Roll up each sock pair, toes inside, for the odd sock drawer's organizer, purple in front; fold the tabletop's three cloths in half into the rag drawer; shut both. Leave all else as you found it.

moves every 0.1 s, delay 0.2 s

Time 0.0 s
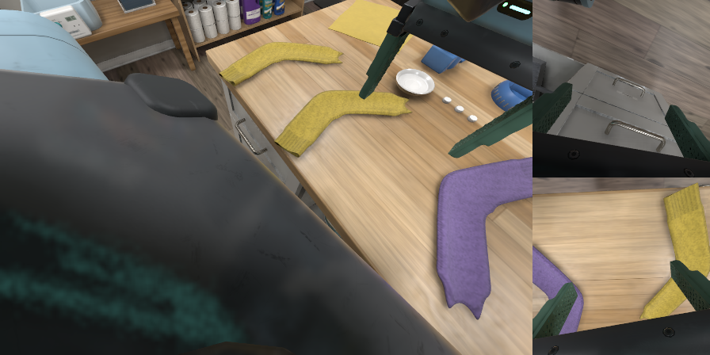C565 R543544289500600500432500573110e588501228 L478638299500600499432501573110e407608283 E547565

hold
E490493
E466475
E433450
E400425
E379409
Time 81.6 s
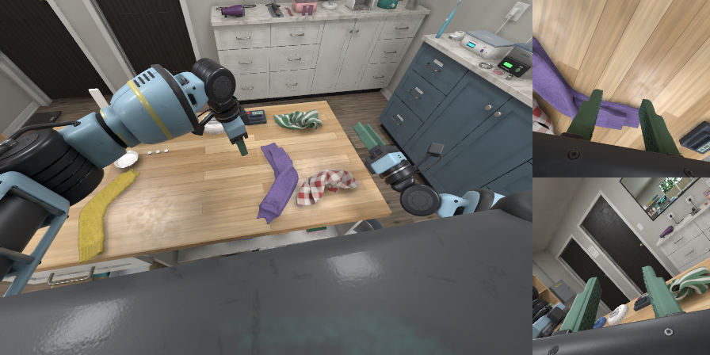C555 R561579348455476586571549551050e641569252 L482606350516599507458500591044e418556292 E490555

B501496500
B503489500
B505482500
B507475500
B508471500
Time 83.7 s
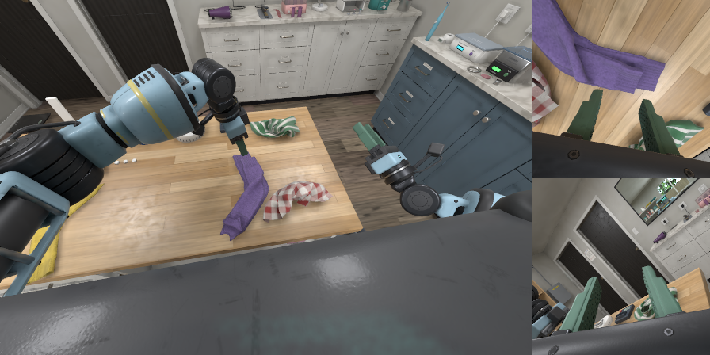C555 R561579348455476586571549551050e641569252 L482605350515599507458500591044e418556292 E490555

L502526510496502506500
L503533513494502508503
L503535511494502508500
L502532509496501506500
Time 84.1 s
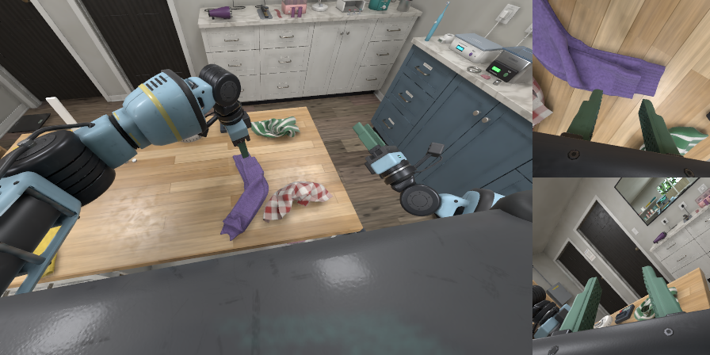C555 R561579348455476586571549551050e641569252 L482612353511599504459501591044e424557294 E490555

L501525506498501504500
L500520503
L500516501
L500513500
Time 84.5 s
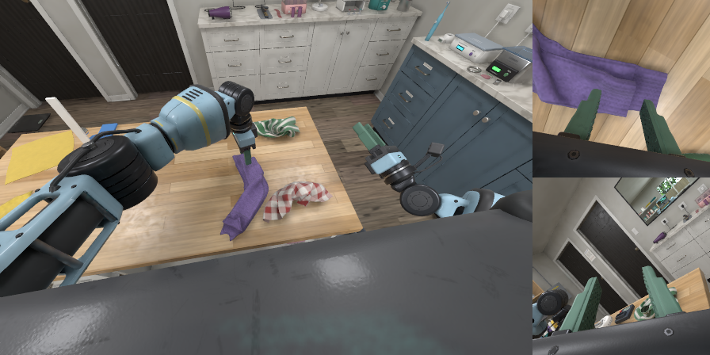C555 R561579348455476586571549551050e641569252 L483626357502600496461504592047e441561294 E490555

L500509500
L500507500
hold
hold
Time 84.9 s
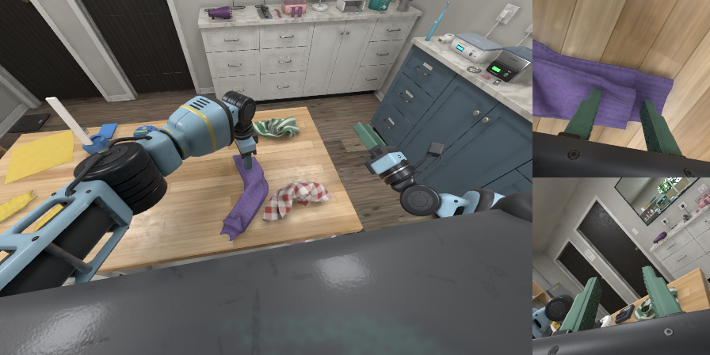C555 R561579348455476586571549551050e641569252 L483631357501600497461504592047e443564293 E490555

hold
L500501500
L500502500
hold
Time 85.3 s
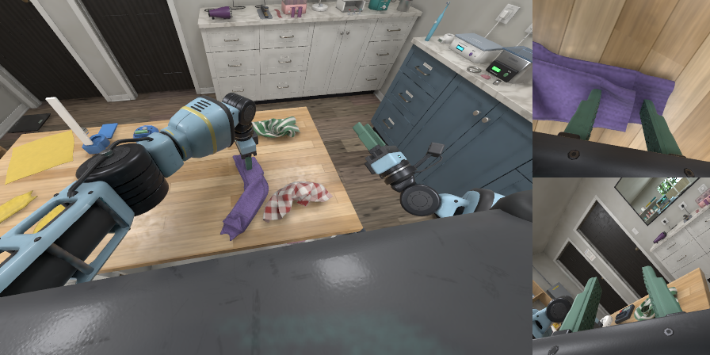C555 R561579348455476586571549551050e641569252 L483632357501600497461504592047e443564293 E490555

hold
L500502500
L500503500
hold
hold
L500503500500500500493
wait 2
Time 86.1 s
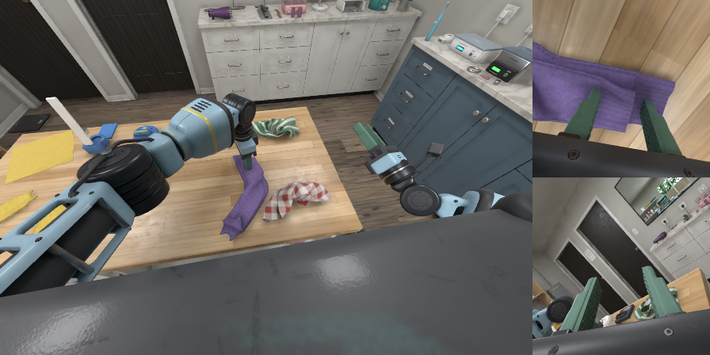C555 R561579348455476586571549551050e641569252 L483632357501600497461504592047e443564293 E490555

hold
L500502500500500500494
hold
hold
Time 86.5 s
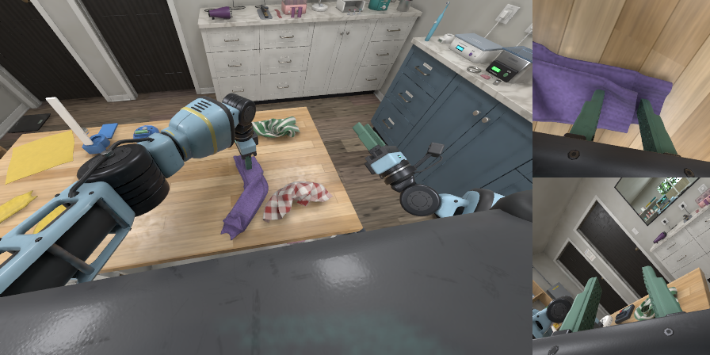C555 R561579348455476586571549551050e641569252 L483632357502600497461504592035e443564294 E490555

hold
L500503501500500500492
hold
L500502500
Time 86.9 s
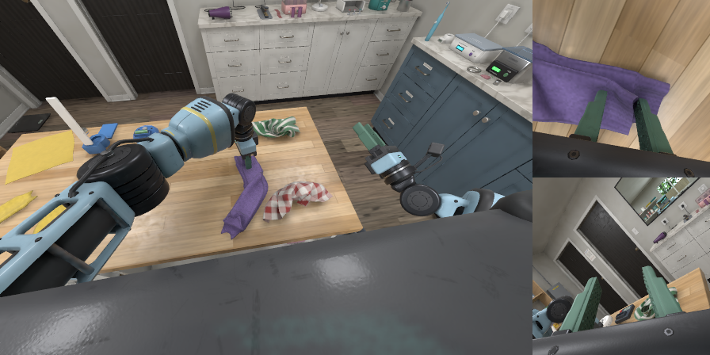C555 R561578348455476586571549551050e641569252 L483632357502600497461504592027e443564294 E490555

hold
L500502500500500500495
hold
hold
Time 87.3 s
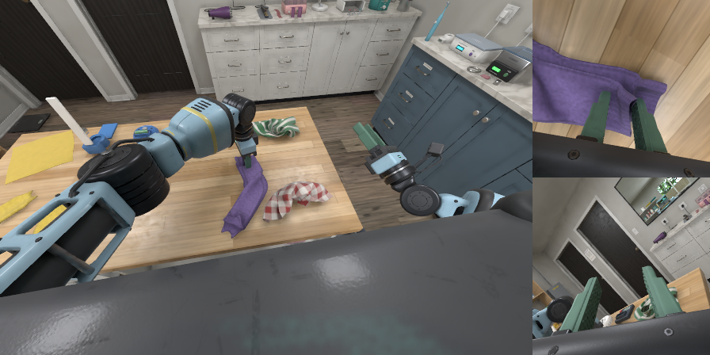C555 R561579348455476586571549551050e641569252 L483632357502600496461504592022e443564293 E490555

hold
L500502500501500500494
hold
hold
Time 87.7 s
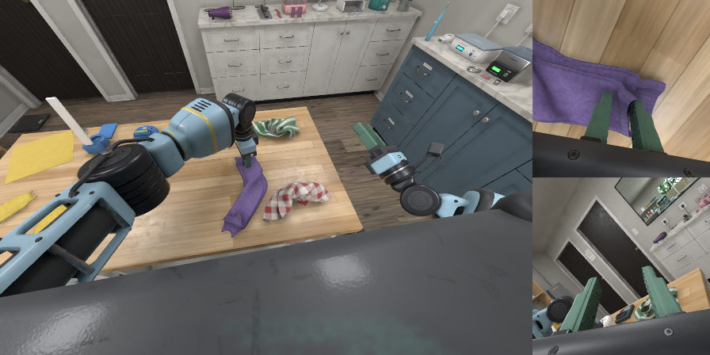C555 R561579348455476586571549551050e641569252 L483632357502600497461504592016e443564293 E490555

hold
L499503501500500501494
hold
L499502501500500500500
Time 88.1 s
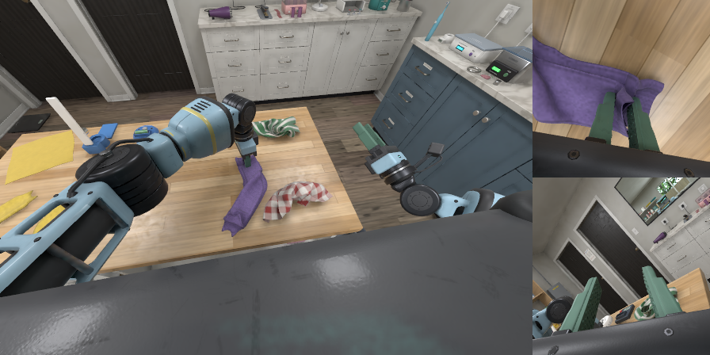C555 R561578348455476586571549551050e641569252 L483632357501600497461503592011e443564293 E490555

hold
L499502500500500500496
L500502500
hold
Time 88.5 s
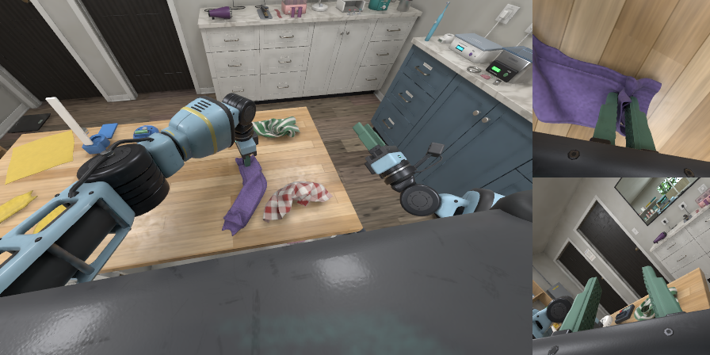C555 R561579348455476586571549551050e641569252 L483632357502600497461504592006e443564293 E490555

hold
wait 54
L500499499
L500495498
L500489497
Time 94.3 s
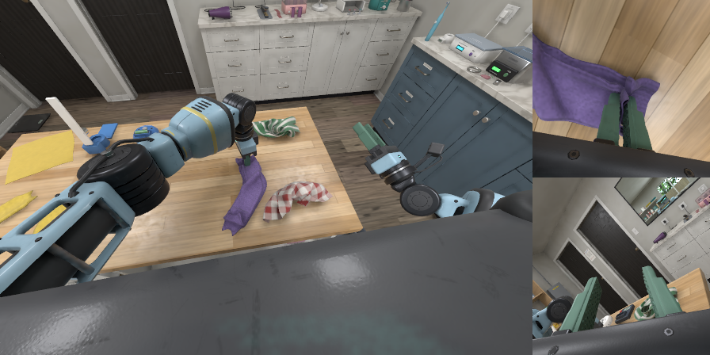C555 R561579348455476586571549551050e641569252 L483632357501600497461503592006e443564293 E490555

L500484495501500500500
L501481494e484490502
L501479493501500501500
L501478494
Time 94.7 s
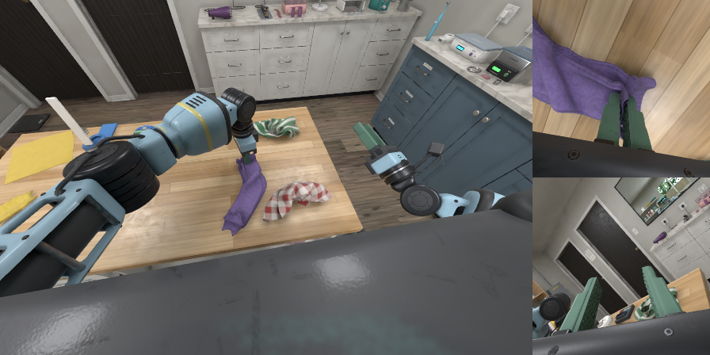C555 R561578348455476586571549551050e641569252 L483627355501600498461502592006e439563294 E490555

L501479494501500500500
L501479494501500500500
L501482494
L501487496
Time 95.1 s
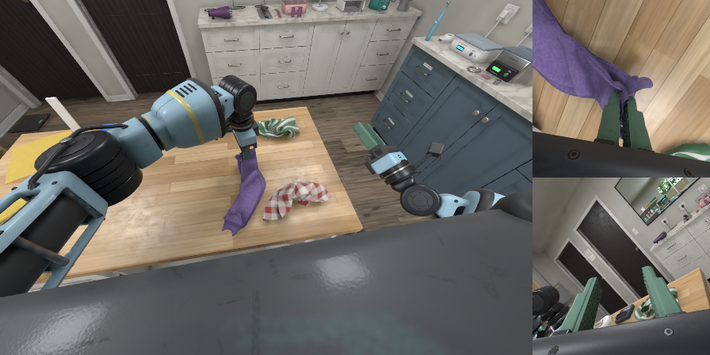C555 R561578348455476586571549551050e641569252 L484616352500600500461500592006e432557295 E490555

L500491498
hold
L500499499
hold
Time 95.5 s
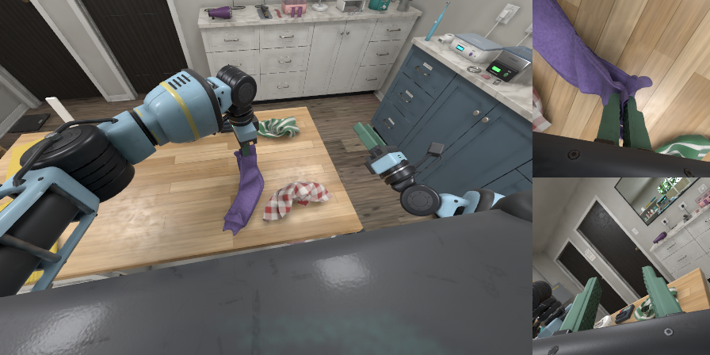C555 R561578348455476586571549551050e641569252 L484612351500600500461500592006e431555295 E490555

hold
hold
R497500499500499499500 L499496499501500500500
R494501498501498499500 L499490497503501500500
R490501496502497498500 L498482494504503500500
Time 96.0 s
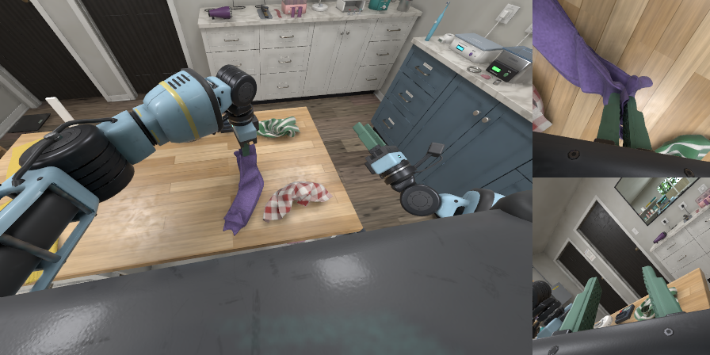C555 R561579348454476586571549551050e641569252 L484611351500600500461500592006e430555295 E490555

R486502494502496498503 L497476492505504499500
R482502492503495497500 L497471491506505498500e478486498
R479502491504493496500 L496470491507505499500
R477502490504493495500 L496469490507505499500
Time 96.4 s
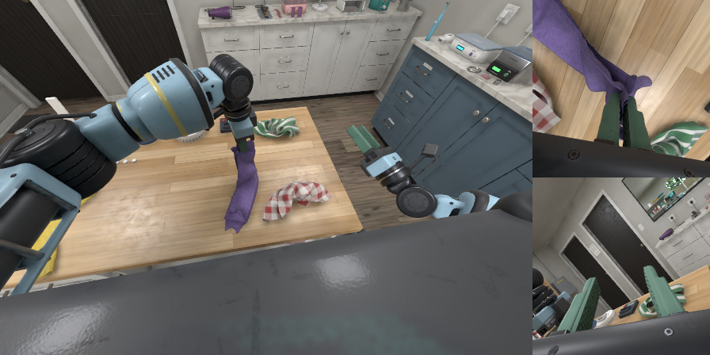C555 R555579345449475582569545557053e639573252 L483601347502600508466493594006e422551294 E490555

R477503490503493495504 L497470490506505498500
R477502490503493496500 L497469490506505498500
R477502490504492496500 L497470490507505499500
R477503489504492496500 L496469490507505499500
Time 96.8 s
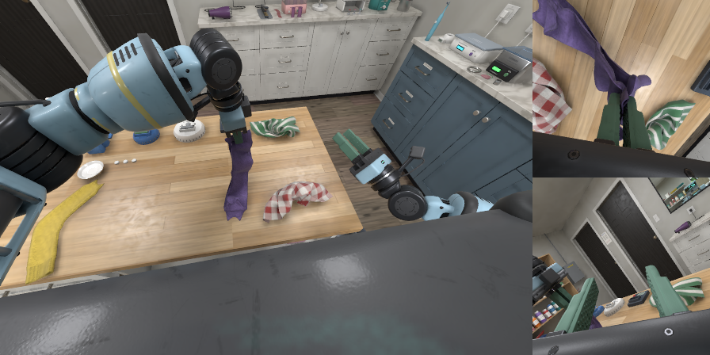C555 R545580341439474575565537566057e637577253 L481588343505598518473484595006e414546292 E490555

R477503489504493496503 L496469491507505499500
R477503490504493495500 L495469492507506498500e486484494
R477503490504493495500 L494468493507507498500
R477503490503492496500 L493468495508508498500
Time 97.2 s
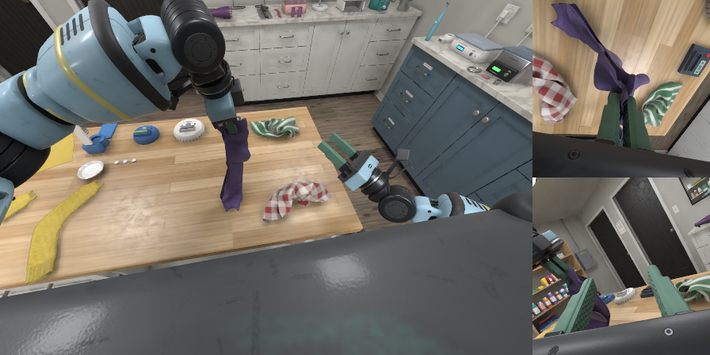C555 R536581337431474567561529574060e635580254 L480576340508596527479475595006e409542291 E490555

R477503490503492496504e496501513 L493469496508508498500
R477502490504493495500e496498516 L492468497508509498500
R477502489504493495500e496498516 L492468497508509498500
R477503489504492496500e495498516 L492468497508508498500
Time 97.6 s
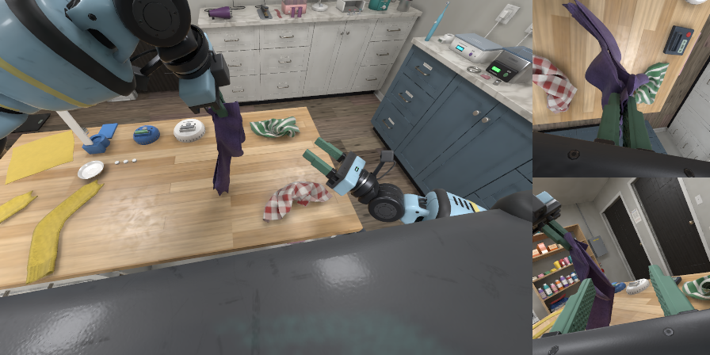C555 R525582332421475557553520582064e632582260 L476560338516591538491463592006e401535286 E490555

R478503489504492496503e494498516 L493468497509508498500
R478502490504493495500e494498516 L493467499509508497500
R478503490503493495500e493499516 L494468500509508496500
R478503489504493496500e492498516 L495466501510507496500
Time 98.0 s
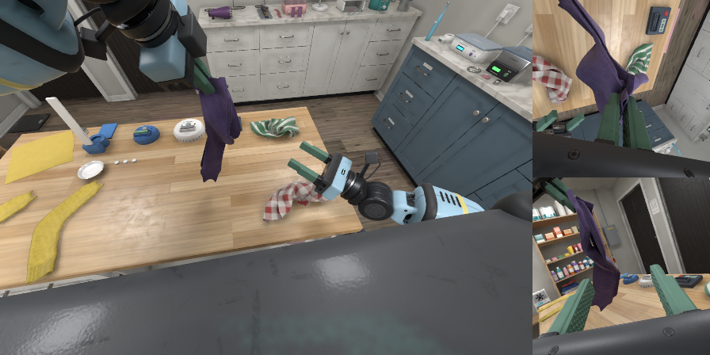C555 R516584327414478546545511589067e630581267 L473546337525585547501451587006e395531283 E490555

R478503489504493496503e492498516 L495466502511506496500
R481502491503494496500e492498515 L496467502511506495500
R485503493502495496500 L496472502510505495500
R489501495502496498500 L497477502507504496500
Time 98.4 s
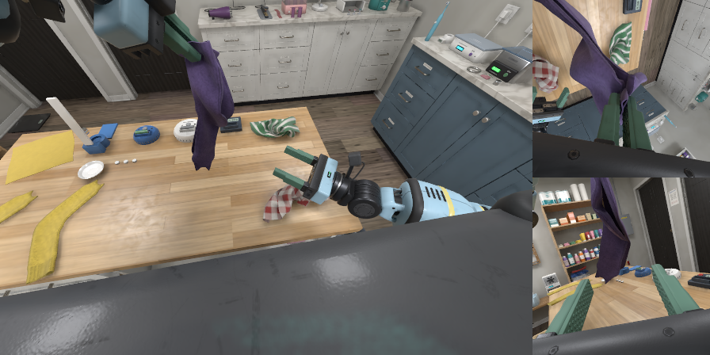C555 R507585323409480537537504593070e627581272 L471533337534576556505439579006e391529280 E490555

R493501496501497499500 L498486501504502498500
L499493501503501499500
L500497500
R500500500
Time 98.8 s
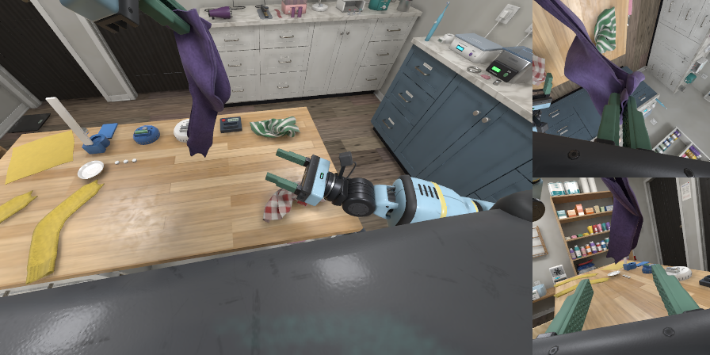C555 R503586321407482532532501595070e625581276 L470525338540569561506432573006e389528278 E490555

hold
hold
hold
hold
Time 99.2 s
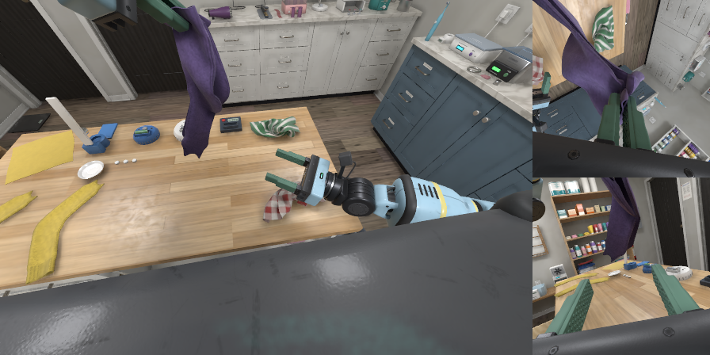C555 R503585321407482532532501595070e625581276 L470524338540568561506431572006e388528278 E490555

hold
hold
hold
hold
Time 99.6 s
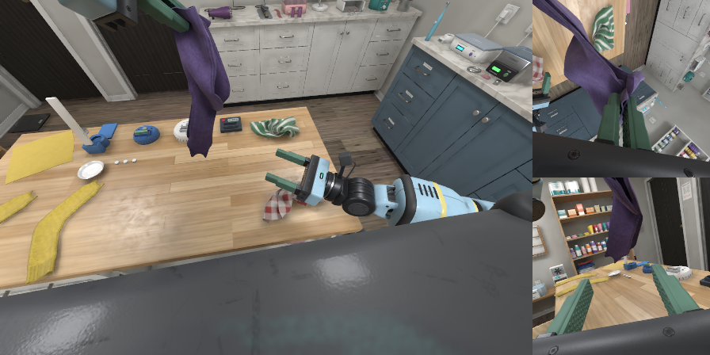C555 R503585321407482532532501595070e625581276 L470524338540568561506431573006e388528278 E490555

R499500501 L501501500500502500500
R497501501e498498504 L502502499500504500500
R495501502e497498506 L502503499500506500500
R494501502e496501506 L502503498500509500500
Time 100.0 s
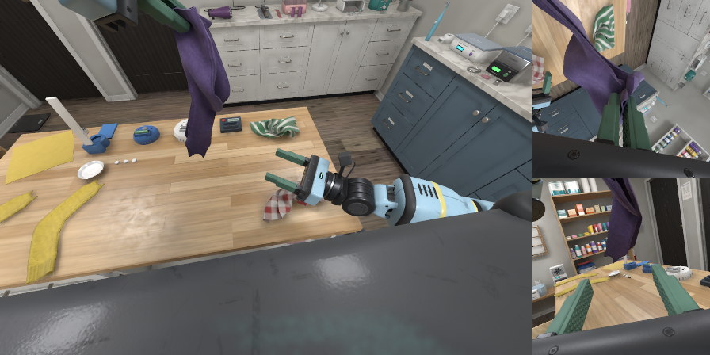C555 R503586322407482532532501595070e624581277 L470525338542568560508431572006e388529278 E490555

R491501503e494504507 L502505498500511500500
R489501503e492504507 L503504497500511500500
R489501504e491504507 L503504497500511500500
R488502504e490505507 L503505498500511500500
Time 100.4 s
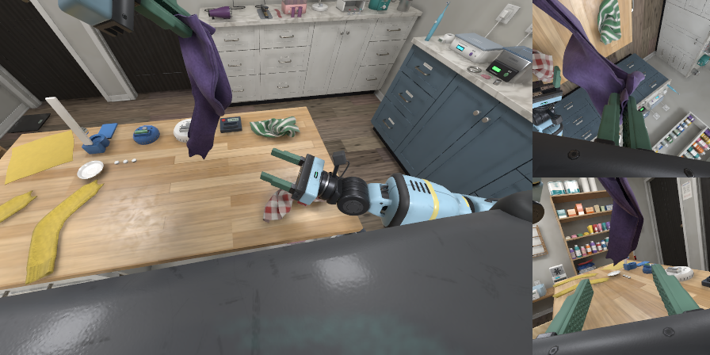C555 R499586323407482532532501595070e622582280 L472526337550568553518431570006e387532277 E490555

R488503504e490507506 L503505498500511500500
R488501504 L503504497500511500500
R488502504 L503505497500511500500
R488502504 L503504497500511500500
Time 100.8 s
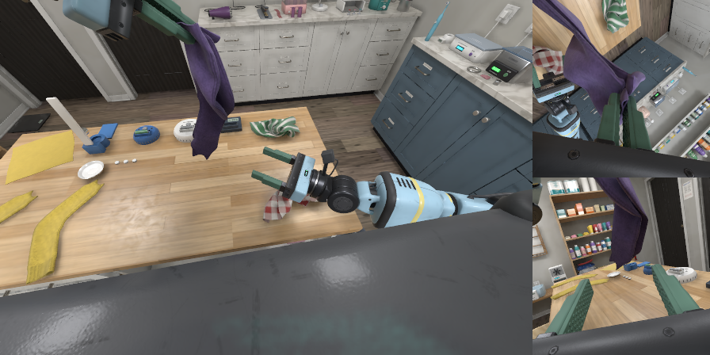C555 R494587325407482532532501595070e617585283 L473529336559568544530431566006e387536278 E490555

R488502504 L503505497500511500500
R488502504 L503505497500511500500
R488502504 L502504497500512501500
R488502504 L502505497500512501500
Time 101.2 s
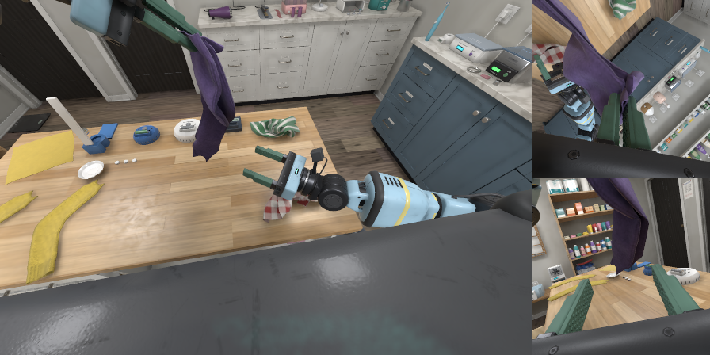C555 R489588326407482532532501595070e612588284 L474531334565568534540431560006e388539279 E490555

R489502504 L502505497500511500500
R490502504 L503504497500511500500
R491502504 L503504497500510500500
R493501503 L502504497499509500500
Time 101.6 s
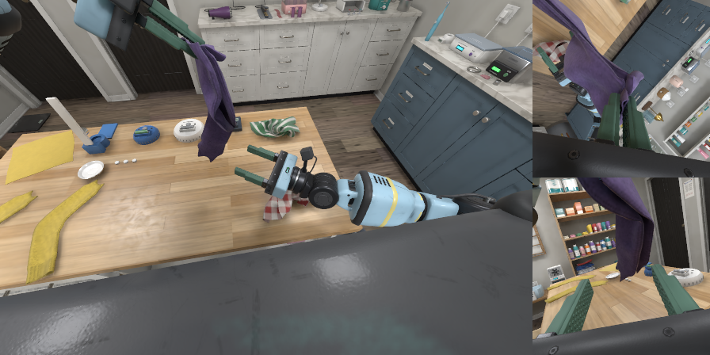C555 R484588328407482532532501595070e608591286 L475532333569568523549431553006e390541280 E490555

R495501501 L501503497499508500500
R497501501 L501502498500505500500
hold
L500500500
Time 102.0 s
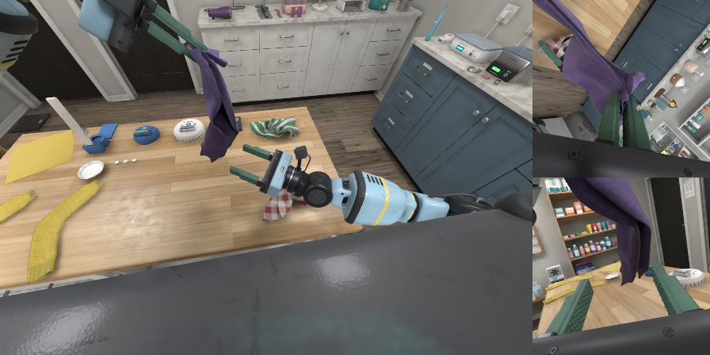C555 R481589329407482532533501595070e605593287 L476534332572568514556432547006e392542281 E490555

hold
hold
hold
hold
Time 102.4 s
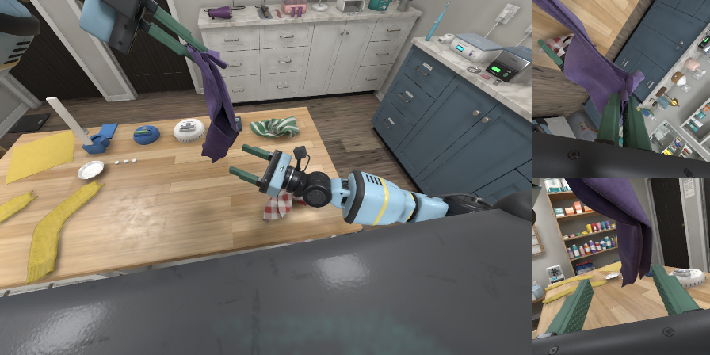C555 R481589329407482532533501595070e605593287 L476534332572568513556432547006e392543282 E490555

hold
hold
hold
hold
hold
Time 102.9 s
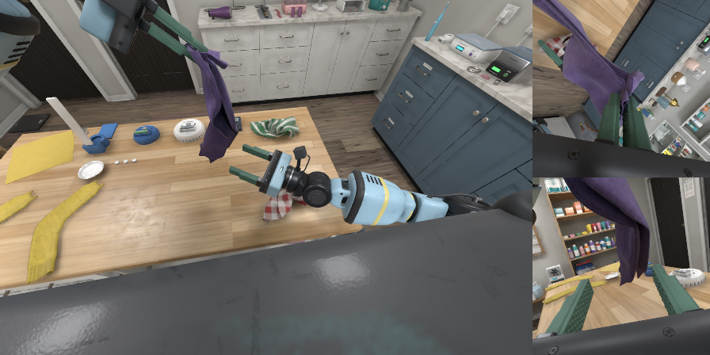C555 R481589329407482532533501595070e605593287 L476534332572568514556432547006e392543281 E490555

hold
hold
hold
R498499501 L500499499
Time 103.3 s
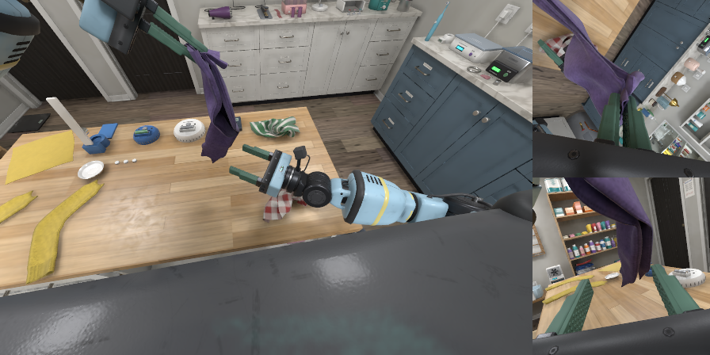C555 R481589329407482532533501595070e605593287 L476534332572568514556432547006e392543281 E490555

R496499501500500499506 L501498498
R492498502 L501496496
R490498503500500500503 L502495495
R487498505 L501495494
R485498506 L501495494
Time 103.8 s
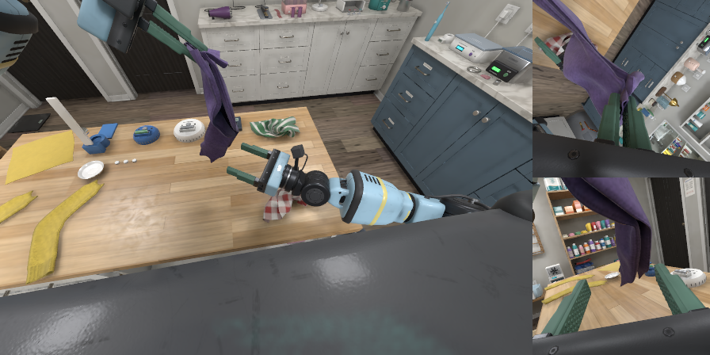C555 R479588330407483532533501595079e602595287 L476533331572568514556432547006e392542281 E490555

R483497506 L501496496
R482496506 L501497497
R482497506 L501499499500501500500
R482497507 Le498497499
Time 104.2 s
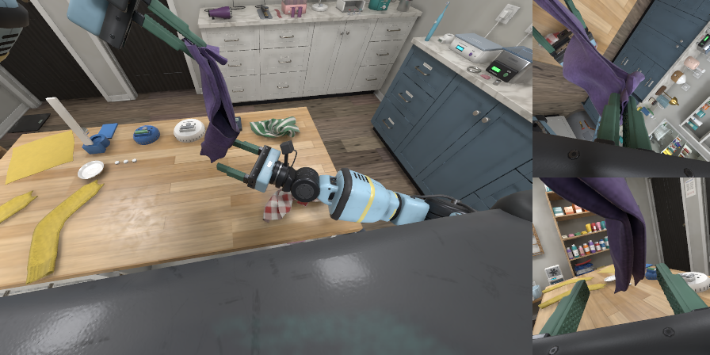C555 R473587332407483532532501595079e596597288 L477531329572568514556432547006e392541281 E490555

R483497507
R484498505
R488498504
R493499503
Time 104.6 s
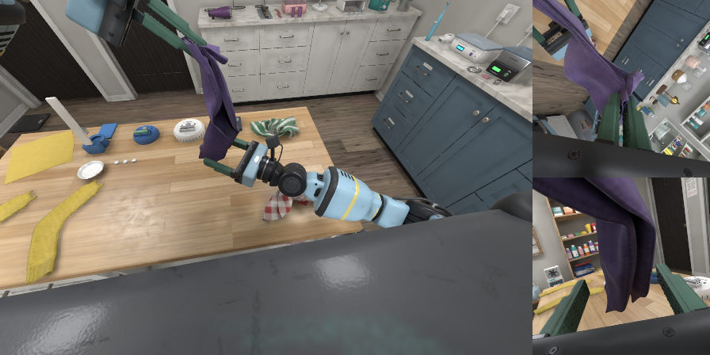C555 R464585335407483532532501595079e585602288 L477530328572568513556432546006e391540281 E490555

hold
R499500500
hold
hold
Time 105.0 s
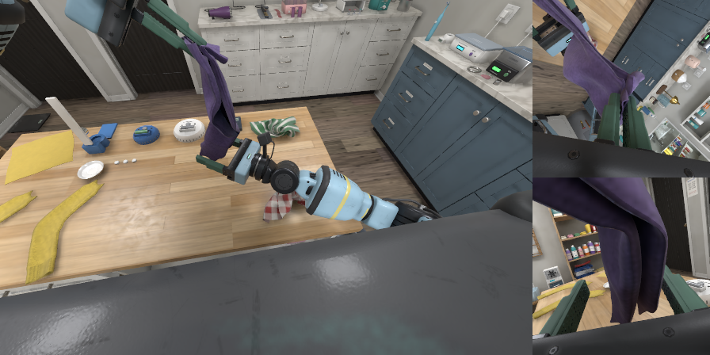C555 R462585336407483532533501595079e583603288 L477530328572568513556432546006e391540281 E490555

hold
hold
R500500500500500500488
hold
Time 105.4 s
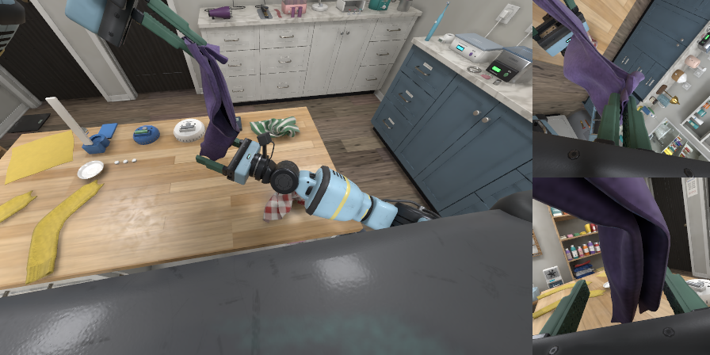C555 R461585336407483532533501595079e583604287 L477530328572568513556432546006e391540281 E490555

hold
hold
R500500500500500500489
hold
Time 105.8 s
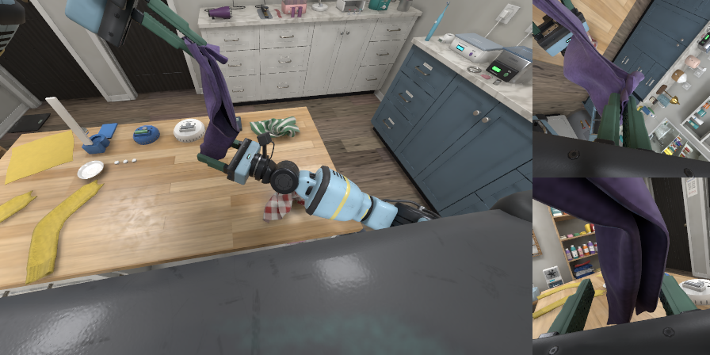C555 R461585336407483532533501595067e583604287 L477530328572568513556432546006e391540281 E490555

hold
hold
R500500500500500500489
hold
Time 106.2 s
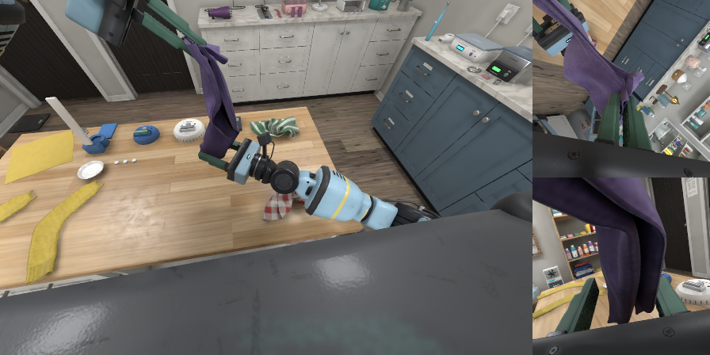C555 R461585336407483532533501595056e583604287 L477530328572568513556432546006e391540281 E490555

hold
hold
R500500500500500500489
hold
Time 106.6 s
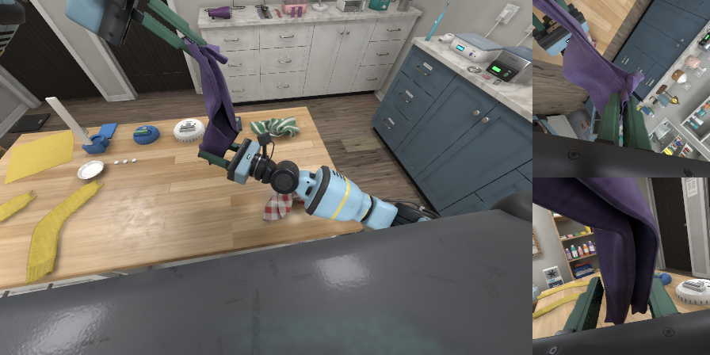C555 R461585336407483532533501595045e583604287 L477530328572568513556432546006e391540281 E490555

hold
hold
R500500500500500500488
hold
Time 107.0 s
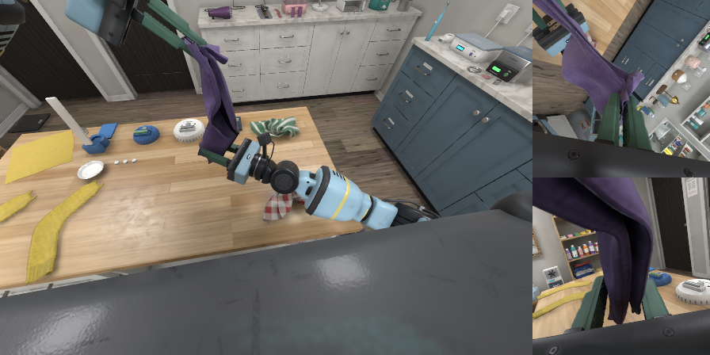C555 R461585336407483532533501595034e583604287 L477530328572568513556432546006e391540281 E490555

hold
hold
R500500500500500500489
hold
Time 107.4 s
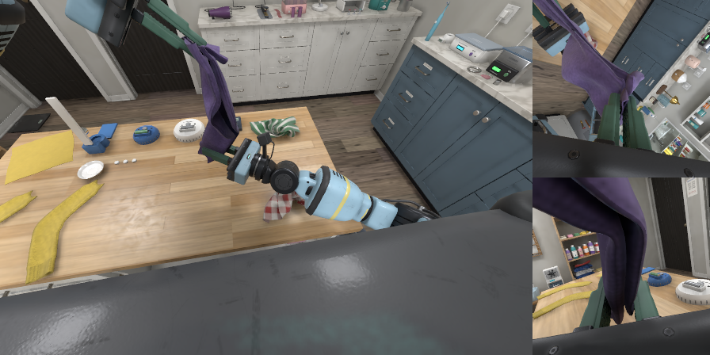C555 R461585336407483532533501595022e583604287 L477530328572568513556432546006e391540281 E490555

hold
hold
R500500500500500500489
hold
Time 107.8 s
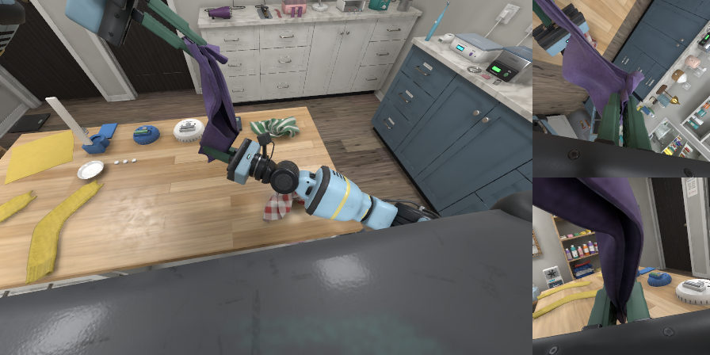C555 R461585336407483532533501595011e583604287 L477530328572568513556432546006e391540281 E490555

hold
hold
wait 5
R500500500504501499500 L499500500499498500500
R500500500509502497500 L497500500498496500500
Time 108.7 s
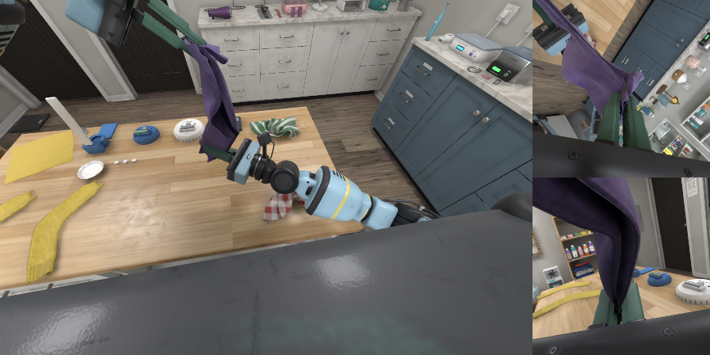C555 R461585336407483532533501595004e583604287 L477530328572568513556432546006e391540281 E490555

R500500500514502495500 L496500501497495500500
R500500500519503493500 L495501501496494500500
R500500501522504492500 L494501501495492499500
R500501500524504491500 L494501501494491499500
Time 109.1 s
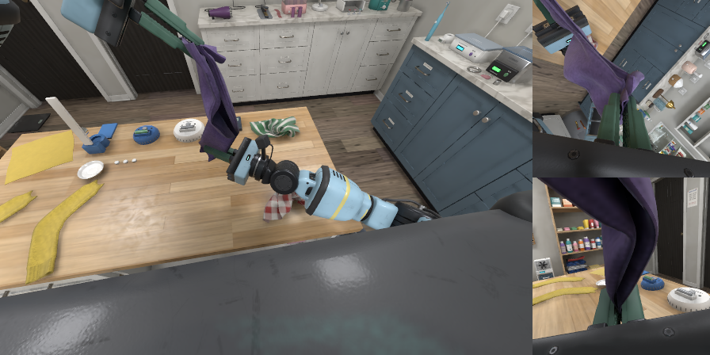C555 R462585336407482532535479591004e583603288 L475531329571569515553434553006e390539280 E490555

R500500500525504491500 L493501502494491500500
R500500500525505491500 L493501502494491500500
R500500500525505491500 L494501502494491499500
R500500500525504491500 L494500501494491499500
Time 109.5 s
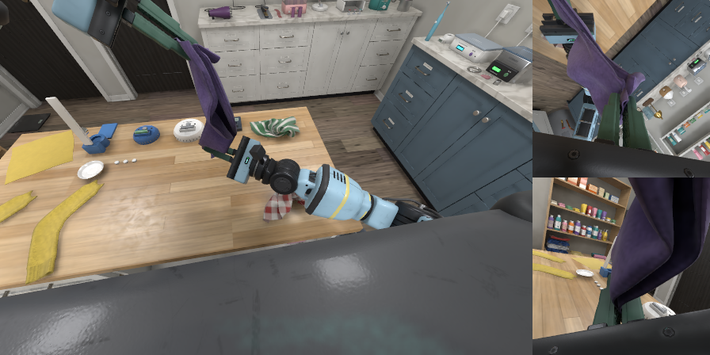C555 R461585336407483532536443574004e583604287 L472531329569570519544439566006e388539278 E490555

R500499500525504491500 L493500501494491500500
R500500500525504491500 L493501502494492500500
R500500500526504491500 L494502502494491499500
R500500500526505491500 L494501502494491499500
